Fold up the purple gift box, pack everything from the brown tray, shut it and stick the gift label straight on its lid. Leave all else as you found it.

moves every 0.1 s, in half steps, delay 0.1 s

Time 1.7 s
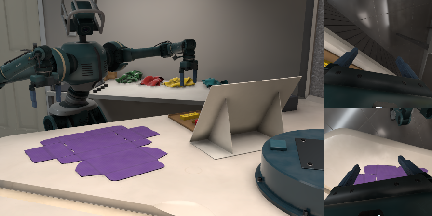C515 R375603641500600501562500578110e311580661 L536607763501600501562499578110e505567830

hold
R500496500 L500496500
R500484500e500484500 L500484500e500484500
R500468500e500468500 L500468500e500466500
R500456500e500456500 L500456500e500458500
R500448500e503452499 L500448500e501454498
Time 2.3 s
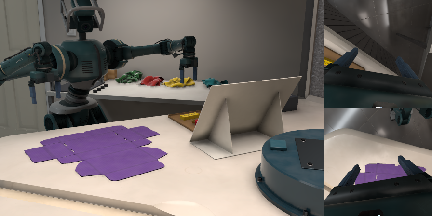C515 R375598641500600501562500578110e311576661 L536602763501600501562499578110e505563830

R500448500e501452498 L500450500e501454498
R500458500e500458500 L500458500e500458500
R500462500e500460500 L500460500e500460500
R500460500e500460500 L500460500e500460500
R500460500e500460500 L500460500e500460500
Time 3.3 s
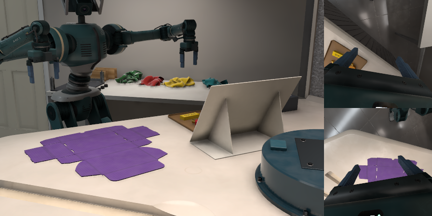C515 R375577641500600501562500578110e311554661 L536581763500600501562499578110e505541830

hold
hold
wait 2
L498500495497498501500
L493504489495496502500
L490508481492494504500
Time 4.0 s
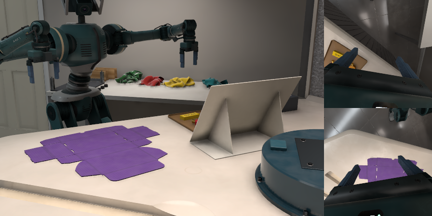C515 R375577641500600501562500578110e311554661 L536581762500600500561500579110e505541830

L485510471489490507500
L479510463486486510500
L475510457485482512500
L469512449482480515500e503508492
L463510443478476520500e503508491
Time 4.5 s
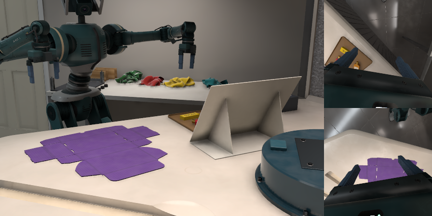C515 R375577641500600501562500578110e311554661 L531584754494599489552513585110e505543829

L459510437479472524500e503512492
Re500504500 L454506431477468530500e501512490
L449502427477464534500e503516491
L445498426477460541500e503520491
L443490421477456547500e502520488
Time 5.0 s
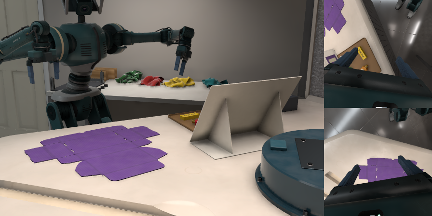C515 R375578641500600501562500578110e311554661 L519586736476591465520540590110e506546826

L443484421481454555500e501518490
L443476421482452564500
L447472422486450571500
L454466425489448579500
L462460427494446585500
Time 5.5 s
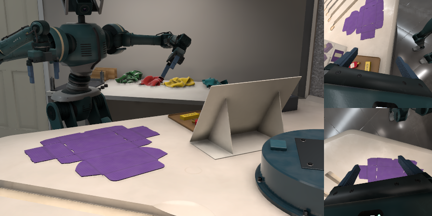C515 R375577641500600501562500578110e311554661 L503581714456563436455547576110e507552823

L471460433499448593500
L482460436501448600500
L497464442505450608500
L510470446507452613500
L523482453510454618500
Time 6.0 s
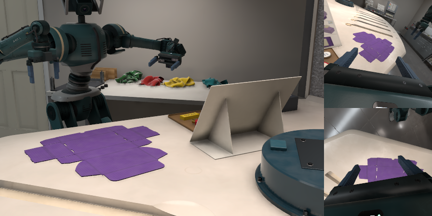C515 R375577641500600501562500578110e311554661 L497570695459517411411469535110e506563818

L531496460510456622500
L539514467513456625500
L543532473514458628500
L545548482513458627500
L539552486512458623500
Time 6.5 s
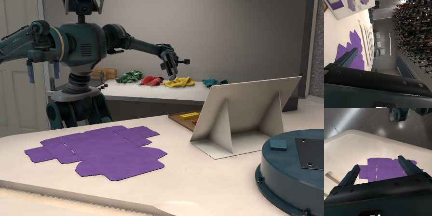C515 R375577641500600501562500578110e311554661 L505571685489499401480402503110e504570816

L527544488512460612500e497510484
L514528490511462601500e505488480
L505516493509462594500e508478477
L497518501510460586500e508476477
L493522508510458580500e508472477
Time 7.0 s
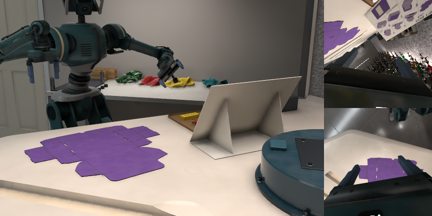C515 R375577641500600501562500578110e311554661 L511581682521516404574433505110e504572811

L488528517511456576500e508468477
L484536526514454575500e507468479
L479546535518450574500e505474479
L472552543522452569500e504476478
L466552548527458562500e503478484
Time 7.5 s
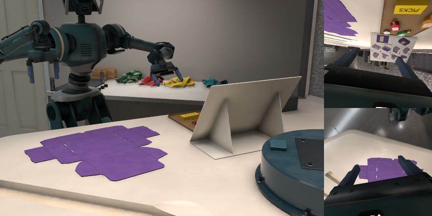C515 R375577641500600501562500578110e311554661 L508590688536550421592496540110e505565805

L461546550530464555500e502482484
L457540551530466549500e500484481
L454532552532468543500e500484481
L451526555531472538500e500488487
L451518555530476534500e500484487
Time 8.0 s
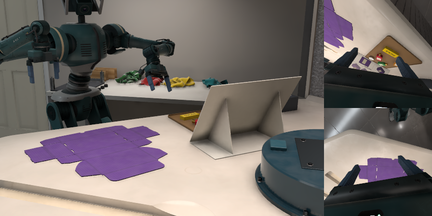C515 R375577641500600501562500578110e311554661 L497602702526584452566521572110e506560801

L456514552531478528500e500486487
L459508549530480523500e500486487
L463502546527482520500e500490489
L466500543524486517500e499492491
L470498538523488514500e500492494
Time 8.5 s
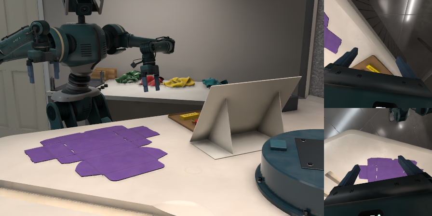C515 R375577641500600501562500578110e311554661 L485605717510598481544513589110e506556798

L476496532519490511500
L480496527516492510500
L484496522513494507500
L488496515509496505500
L495498507
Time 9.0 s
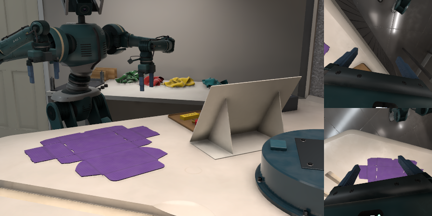C515 R375577641500600501562500578110e311554661 L478605725501600498535502594110e506555797

L499500502502500501500
hold
L500500500
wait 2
R500502500
R500504500
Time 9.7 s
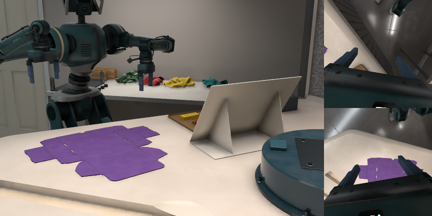C515 R375577641500600501562500578110e311554661 L478604726500600500534500594110e506555797

R503506499503502499500
R503510497503502497500
R503514497506504496500
R505516498506504494500e501520503
R510520497508504494500e504524499
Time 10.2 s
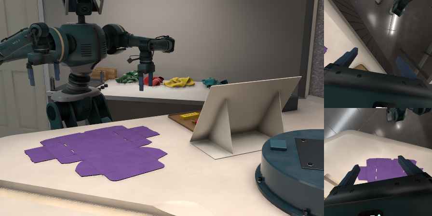C515 R376580640502600504564495577110e310555661 L478604726500600500534500594110e506555797

R512524496508504494500e507522498
R516528497509504493500e506526500
R520528497510504491500e511526498
R526532498512502491500e514530496
R532534500512502491500e519530494
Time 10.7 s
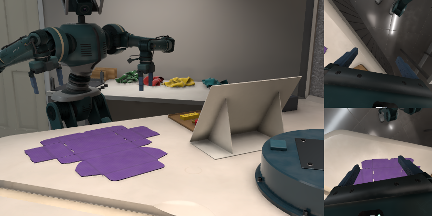C515 R380587639509599513566484574110e312562661 L478604726500600500534500594110e506555797

R537536502512500491500e524532493
R543536504512500491500e529534491
R549534506512498491500e534530488
R556534509512496491500e538530488
R562532511511494493500e543526485
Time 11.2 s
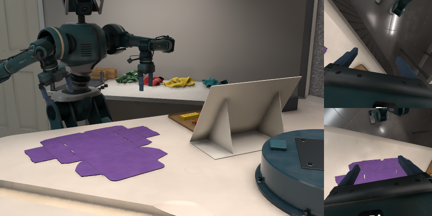C515 R392597641516596524563471572110e319570659 L478604726500600500534500594110e506555797

R567532513509492493500e546522484
R571528516506492494500e548518483
R572524519506490496500e553510481
R574520519503488497500e556502479
R574516519501488498500e558498480
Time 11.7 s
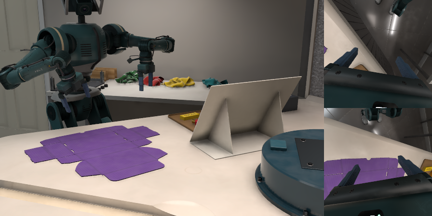C515 R411605646518593533555463574110e333576654 L478604726500600500534500594110e506555797

R571514521498488499500e560492481
R567510519496486501500e559486483
R564506516493486502500e559480483
R559504514490488503500e557474484
R554502510488490504500e551470486
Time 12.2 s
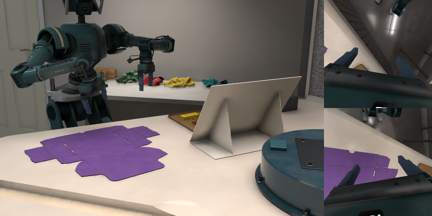C515 R430608651513594531546467582110e349573649 L478604726500600500534500594110e506555797

R549500506486490504500e549466487
R544498503486490504500e544464490
R537496498483490505500e545464492
R532494494483492505500e538462494
R528492493483494505500e531462496
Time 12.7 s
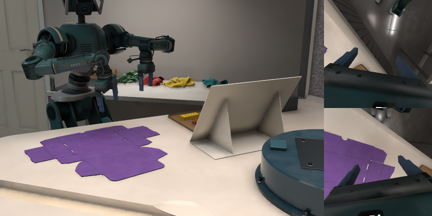C515 R442608652506598518538481590110e363564646 L478604726500600500534500594110e506555796

R523492489484496503500e529464497
R519492488486496504500e522468499
R515492486488496504500e523468500
R513492488489496502500e519474500
R508492490490498503500e515480501
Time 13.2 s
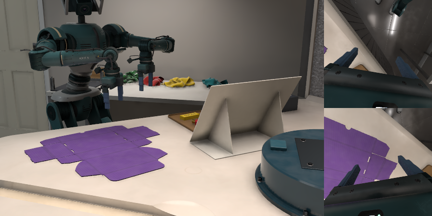C515 R448605648501600505535495594110e371554645 L478604726500600500534500594110e506555797

R505494491493500502500e508484501
R505498493496500501500e508492501
Re500494500
hold
hold
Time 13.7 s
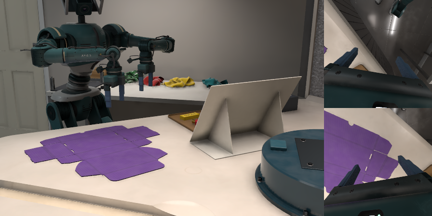C515 R449604646500600500534500594110e373550646 L478604726500600500534500594110e506555797

hold
B502500495
B507501484
B513502470
R501500498 B519503458
B523503447
